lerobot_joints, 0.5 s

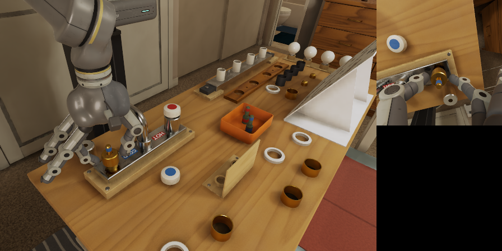R joints 76 74 69 90 -97 83 92, 560 -347 79, 0 -1 -100, -31 -95 1, 44, tips 0 -35 176, 30 123 158, 0 32 178, -30 124 158. Torso joints 800. Base. Camera 956 -540 468, -53 61 -60, 73 68 4
{"j1.pos": 76.3, "j2.pos": 74.2, "j3.pos": 68.9, "j4.pos": 89.8, "j5.pos": -97.2, "j6.pos": 82.6, "j7.pos": 92.2, "grip.pos": 29, "thumb_x.pos": 0.0, "thumb_y.pos": -34.6, "thumb_z.pos": 175.8, "index_x.pos": 30.3, "index_y.pos": 123.5, "index_z.pos": 158.0, "middle_x.pos": 0.0, "middle_y.pos": 32.4, "middle_z.pos": 178.1, "ring_x.pos": -30.3, "ring_y.pos": 123.5, "ring_z.pos": 157.9, "t1.pos": 800.1, "forward.pos": 0.0, "left.pos": 0.0, "turn_left.pos": 0.0}

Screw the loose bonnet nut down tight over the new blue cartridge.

{"j1.pos": 75.9, "j2.pos": 73.2, "j3.pos": 67.7, "j4.pos": 89.5, "j5.pos": -95.0, "j6.pos": 81.3, "j7.pos": 36.0, "grip.pos": 29, "thumb_x.pos": 0.0, "thumb_y.pos": -34.7, "thumb_z.pos": 175.7, "index_x.pos": 30.3, "index_y.pos": 124.4, "index_z.pos": 157.1, "middle_x.pos": 0.0, "middle_y.pos": 31.8, "middle_z.pos": 178.0, "ring_x.pos": -30.3, "ring_y.pos": 124.1, "ring_z.pos": 157.1, "t1.pos": 800.5, "forward.pos": 0.0, "left.pos": 0.0, "turn_left.pos": 0.0}
